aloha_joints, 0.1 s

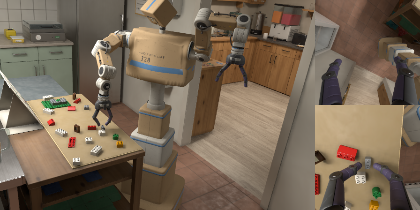R joints 89 0 -120 53 -65 16 11, 473 -142 49, 0 -1 -100, -72 69 -1, 27, tips 0 -22 146, 0 22 147. L joints 138 -2 94 94 84 47 -93, 300 502 383, 0 0 -100, 0 -100 0, 126, tips 0 75 146, 0 -74 147. Torso joints 594. Base. Camera 1815 643 831, -87 -30 -38, -36 93 9
[2.404, -0.034, 1.632, 1.645, 1.467, 0.819, -1.630, 1.00, 0.000, 0.075, 0.146, 0.000, -0.074, 0.147, 1.554, -0.005, -2.090, 0.923, -1.133, 0.278, 0.188, 0.22, 0.000, -0.022, 0.146, 0.000, 0.022, 0.147, 0.594, 0.000, 0.000, 0.000]

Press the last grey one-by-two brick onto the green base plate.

[2.404, -0.033, 1.632, 1.645, 1.467, 0.819, -1.630, 1.00, 0.000, 0.075, 0.146, 0.000, -0.074, 0.147, 1.525, -0.015, -2.102, 0.893, -1.112, 0.272, 0.179, 0.22, 0.000, -0.022, 0.146, 0.000, 0.022, 0.147, 0.594, 0.000, 0.000, 0.000]
